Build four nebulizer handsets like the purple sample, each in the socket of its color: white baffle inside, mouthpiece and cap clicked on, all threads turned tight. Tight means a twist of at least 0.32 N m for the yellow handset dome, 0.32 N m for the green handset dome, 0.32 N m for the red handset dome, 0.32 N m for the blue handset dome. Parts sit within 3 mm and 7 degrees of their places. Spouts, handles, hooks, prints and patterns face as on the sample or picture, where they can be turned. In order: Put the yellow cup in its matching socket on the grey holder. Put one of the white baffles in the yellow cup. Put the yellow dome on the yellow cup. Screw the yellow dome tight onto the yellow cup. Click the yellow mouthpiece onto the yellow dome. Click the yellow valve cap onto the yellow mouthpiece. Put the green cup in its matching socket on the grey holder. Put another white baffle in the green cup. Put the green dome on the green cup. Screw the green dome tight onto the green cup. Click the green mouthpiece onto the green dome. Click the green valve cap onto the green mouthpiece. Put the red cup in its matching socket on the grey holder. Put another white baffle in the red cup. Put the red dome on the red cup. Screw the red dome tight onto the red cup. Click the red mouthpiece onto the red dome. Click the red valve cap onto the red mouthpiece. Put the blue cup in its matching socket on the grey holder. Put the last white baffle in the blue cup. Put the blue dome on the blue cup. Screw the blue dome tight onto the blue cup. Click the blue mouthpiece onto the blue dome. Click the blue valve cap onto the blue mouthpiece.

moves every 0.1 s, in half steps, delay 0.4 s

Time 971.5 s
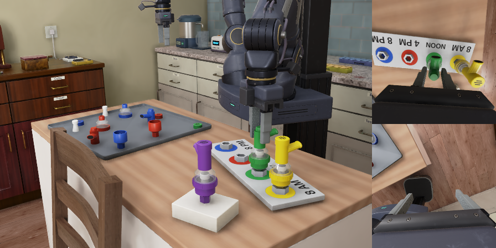C517 R470549686500600500474500597110e541467711 L536580466500600500534500406036e563484529

L498438517500502500500
L492432533500508500500
L481446562500516500500
L471470589500522500500
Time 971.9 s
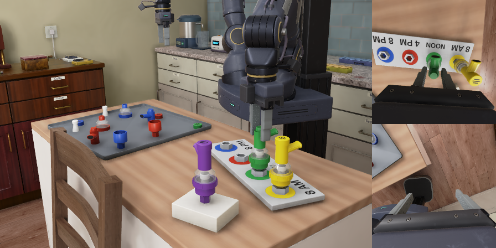C517 R470549686500600500474500597110e541467711 L536576466500600500534500406036e564483531

L466490602500528500500
L468502604503534500500
L468512604503538500500
L466516602500538500500
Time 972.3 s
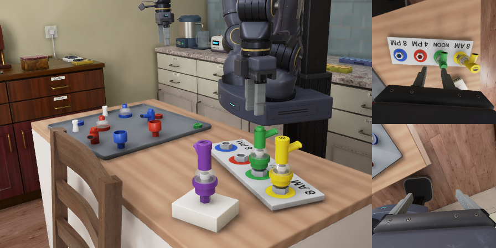C517 R470549686500600500474500597110e541467711 L532565478500600499524499403036e568475541

L468520601500536500500
L469522603500536500500
L468524604501538502500
L468526601503538500500
